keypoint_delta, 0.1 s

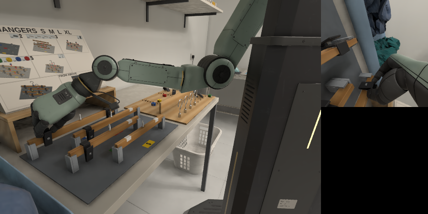R -340 264 477, -59 76 29, -48 -4 -88, 8, tips 20 38 149, 21 76 151, 8 54 76, -13 52 67. Base. Camera 346, 1 36 93, 100 -2 0

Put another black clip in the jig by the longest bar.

R500500500504501508495500493t500493499i499505499m500500502r500498505 B500500500
